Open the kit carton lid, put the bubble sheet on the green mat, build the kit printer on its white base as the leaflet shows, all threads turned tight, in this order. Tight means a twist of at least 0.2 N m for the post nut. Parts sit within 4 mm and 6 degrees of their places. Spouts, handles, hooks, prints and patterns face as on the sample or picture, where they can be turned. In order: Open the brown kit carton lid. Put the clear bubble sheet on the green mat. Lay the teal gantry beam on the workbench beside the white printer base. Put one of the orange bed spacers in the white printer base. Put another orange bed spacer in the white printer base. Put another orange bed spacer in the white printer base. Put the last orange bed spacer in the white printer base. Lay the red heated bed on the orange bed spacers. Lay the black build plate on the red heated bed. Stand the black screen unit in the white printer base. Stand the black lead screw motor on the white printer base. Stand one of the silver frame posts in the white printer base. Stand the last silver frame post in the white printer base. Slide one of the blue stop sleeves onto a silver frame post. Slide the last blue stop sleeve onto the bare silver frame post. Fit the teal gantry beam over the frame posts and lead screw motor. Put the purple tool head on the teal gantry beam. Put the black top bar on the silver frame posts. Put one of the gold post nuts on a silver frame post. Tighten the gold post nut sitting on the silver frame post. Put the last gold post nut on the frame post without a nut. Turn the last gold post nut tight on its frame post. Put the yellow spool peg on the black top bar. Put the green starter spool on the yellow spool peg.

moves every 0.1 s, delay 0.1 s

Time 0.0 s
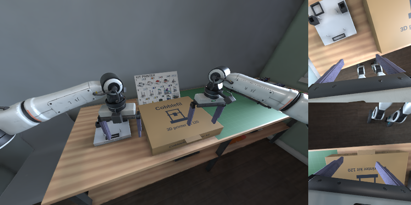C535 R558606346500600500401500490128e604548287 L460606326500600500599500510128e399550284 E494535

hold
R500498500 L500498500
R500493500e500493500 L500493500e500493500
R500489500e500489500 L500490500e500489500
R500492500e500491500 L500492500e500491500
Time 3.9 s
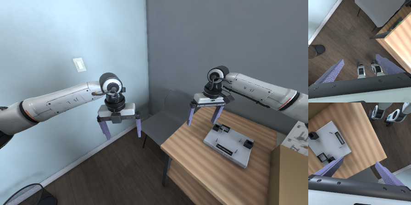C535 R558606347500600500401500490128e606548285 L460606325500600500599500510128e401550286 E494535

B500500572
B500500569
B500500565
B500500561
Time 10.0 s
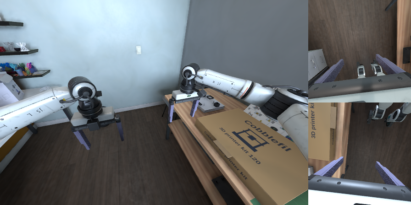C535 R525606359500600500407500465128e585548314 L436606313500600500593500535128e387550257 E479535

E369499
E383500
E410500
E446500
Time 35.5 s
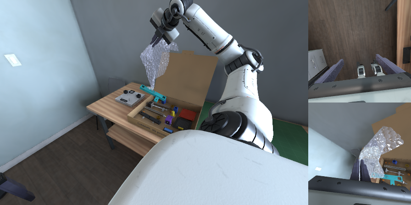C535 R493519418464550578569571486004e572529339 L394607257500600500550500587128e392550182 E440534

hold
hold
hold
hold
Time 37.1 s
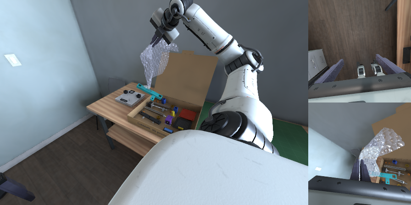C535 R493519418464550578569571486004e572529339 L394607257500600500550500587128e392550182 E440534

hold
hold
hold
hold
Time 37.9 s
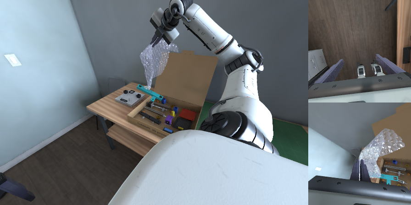C535 R493519418464550578569571486004e572529339 L394607257500600500550500587128e392550182 E440534

B485500500
B476500500
R502497498501499501500 B468500500
B460500500
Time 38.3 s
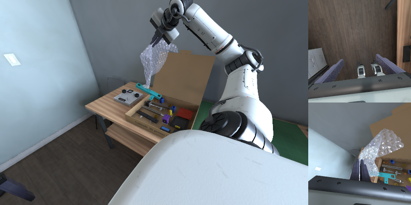C535 R493519418464550578569571486004e570529340 L394607257500600500550500587128e390550183 E440534

B452500500
B446500500
R502499499 B442500500
B438500500
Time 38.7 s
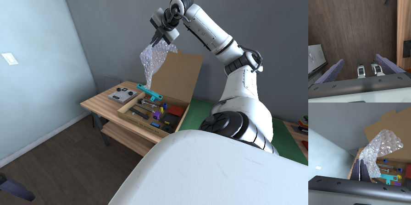C535 R493519418463550578569571487004e569530341 L394607257500600500550500587128e389550184 E440534

B434500500
B432500501
B432500501
B433500500
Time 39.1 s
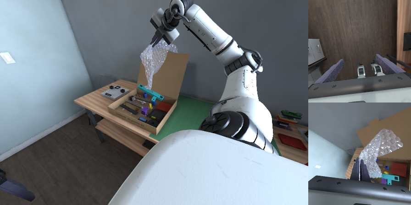C535 R493519418463550578569571487004e568530341 L394606257500600500550500587128e388550184 E440534

B435500500
B438500500
B443500500
B448500500
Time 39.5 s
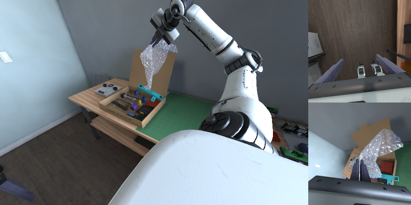C535 R493519418463550578569572487004e569530341 L394606257500600500550500587128e389550184 E440534

B454500500
B461500500
B469500500
B477500500
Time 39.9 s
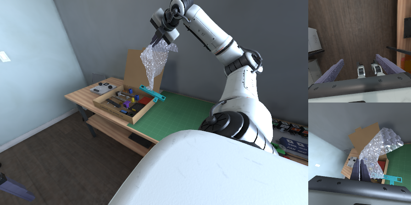C535 R493519418463550578569572487004e571530339 L394606257500600500550500587128e391550183 E440534

B486500500
B494500500
hold
hold
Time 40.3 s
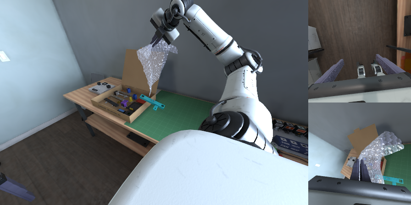C535 R493519418463550578569572487004e572530339 L394607257500600500550500587128e392550182 E440534

hold
hold
hold
hold
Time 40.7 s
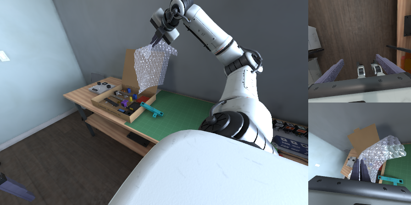C535 R493519418463550578569572487004e572530339 L394607257500600500550500587128e392550182 E440534

R500502499
R501504497499500501500
R501507494497500501500
R502511491496500502500
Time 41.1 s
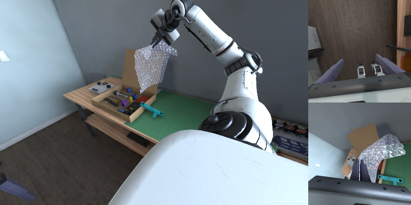C535 R493521417462551577568572486004e572532339 L394607257500600500550500587128e392550182 E440534

R503513488495501502500
R504513485494501503500
R505514482493501503500
R506515479491501504500
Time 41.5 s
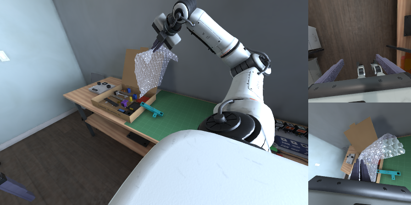C535 R494526411461555574565573480004e576531336 L394607257500600500550500587128e392550182 E440534

R506515477490501504500
R506514476490501504500
R506515476490501504500
R507515476490501504500
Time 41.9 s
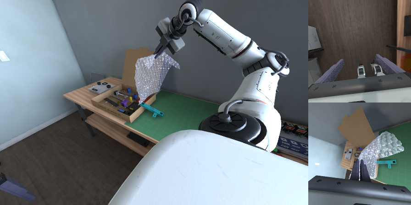C535 R497532401459562566560573468004e582529330 L394607257500600500550500587128e392550182 E440534

R506517478490501504500
R505519480491501504500
R504521483493501503500
R504523486494501502500
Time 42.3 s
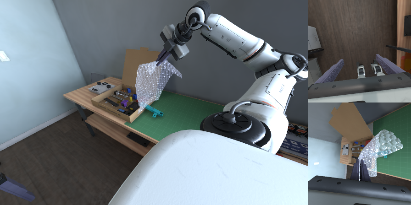C535 R500542391455568558554572457004e589530322 L394607257500600500550500587128e392550182 E440534

R503524489495501502500
R502524492496500502500
R501523495
R501523498499500500500
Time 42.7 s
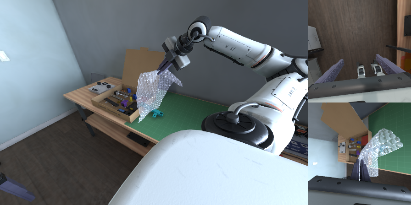C535 R500551387454570554552571453004e593530318 L394607257500600500550500587128e392550182 E440534

R500522499
R500520500
R500519501
R500520500
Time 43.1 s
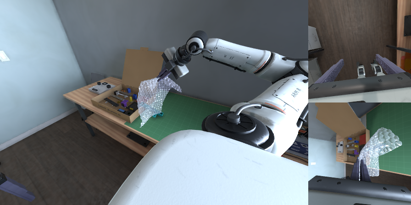C535 R500560387454571554552571452004e595531314 L394607257500600500550500587128e392550182 E440534

R500520500e503504497
R500520500
R500519500
R501518500
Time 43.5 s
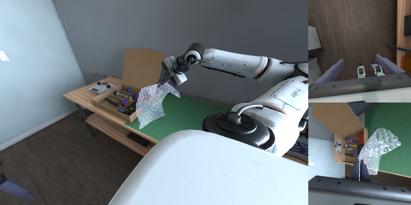C535 R500570387454571554552571452004e596532313 L394607257500600500550500587128e392550182 E440534

R500514499
R500510499
hold
hold
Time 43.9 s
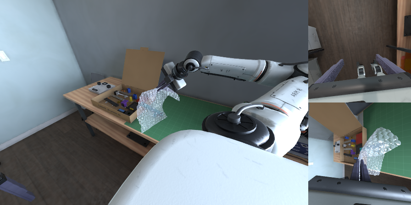C535 R500575387454571554552571452004e596531312 L394606257500600500550500587128e392550182 E440534

R500500500
hold
hold
hold
R505500500500501498500
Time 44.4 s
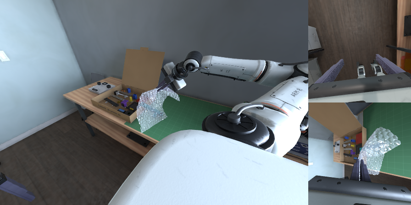C535 R500575387454571554552571452004e596531312 L394606257500600500550500587128e392550182 E440534

R512499500500501494500
R521497500499501490500
R529495500499502486500
R534494500499503483500
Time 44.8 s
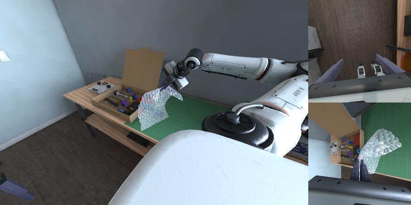C535 R506574387461574554558566451004e596530311 L394607257500600500550500587128e392550182 E440534

R535494500499503483500
R535495500499502483500e498491499
R536495500499502482500
R537496499499503482500
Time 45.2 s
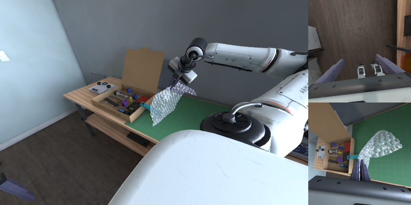C535 R521572387483582554570549448004e596525310 L394607257500600500550500587128e392550182 E440534

R538498498498503482500
R541503497497503483500
R543508496496503484500
R543515494494503485500
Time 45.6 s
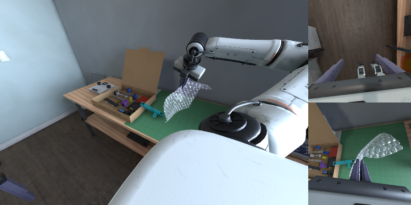C535 R538571386508585552578527444004e595519308 L394607257500600500550500587128e392550182 E440534

R542521493493503486500
R539528492492503489500
R536532491491503492500
R533535490490503494500
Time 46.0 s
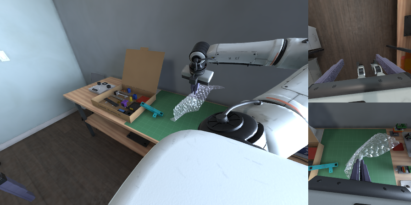C535 R559582382528587540579503438004e594514304 L394607257500600500550500587128e392550182 E440534

R531537490490503496500e501504501
R530538490491502496500e501506503
R530538489491503496500
R529538489490503497500
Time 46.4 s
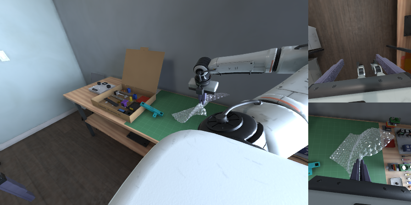C535 R573599378536590526576488436004e594516306 L394606257500600500550500587128e392550182 E440534

R529538490490503497500
R530537490490503496500
R530537489490502496500
R529537489491502496500
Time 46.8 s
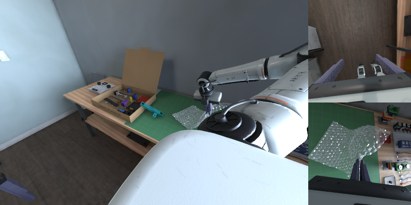C535 R584614373541591512572476435004e593518310 L394606257500600500550500587128e392550182 E440534

R530537490491503496500e495514517
R530537490491503496500e494517519
R529536490491503497500e492518521
R528535490491502497500e490518522
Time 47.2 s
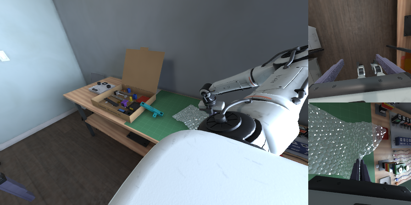C535 R599633368546589495568461437004e590525320 L394606257500600500550500587128e392550182 E440534

R526532491491502497500e489519521
R519524494494502497500
R512514496497501498531
R505506497498500499500
